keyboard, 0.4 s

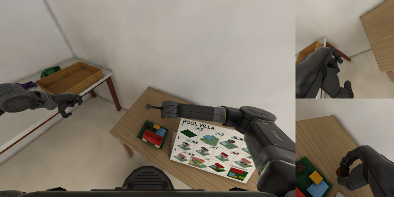R 102 540 361, -1 100 -1, 17 1 99, 24, tips 15 26 124, 24 64 126, 6 66 125, -11 43 56, -22 42 51. L -372 415 305, 0 100 0, -26 0 -97, 32, tips 15 -15 108, 16 -80 109, 7 -44 74, -10 -40 66, -22 -39 59. Base. Head 0 47. Camera 728, 0 73 68, 100 0 0

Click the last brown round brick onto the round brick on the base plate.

R> a66 f58 w8 e11 x15
